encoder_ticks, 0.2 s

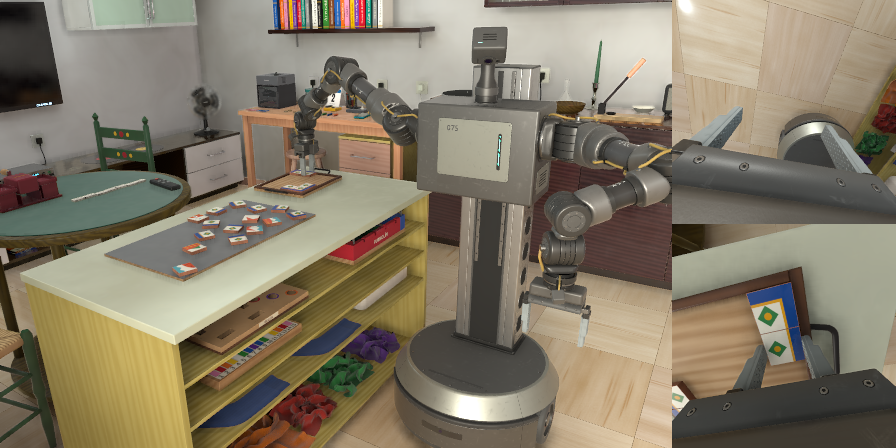R joints 40 126 -125 74 -13 43 -32, -141 -805 772, 0 0 -100, -100 -5 0, 49. L joints 94 48 -111 108 -72 -3 149, 480 344 685, 0 0 -100, 0 -100 0, 110. Torso joints 551. Base. Camera 1676 592 1375, -77 -54 -34, -56 83 -3
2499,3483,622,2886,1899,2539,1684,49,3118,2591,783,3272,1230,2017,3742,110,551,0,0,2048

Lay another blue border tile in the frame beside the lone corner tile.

2506,3484,618,2882,1902,2542,1683,61,3119,2591,784,3273,1229,2017,3743,110,551,0,0,2048
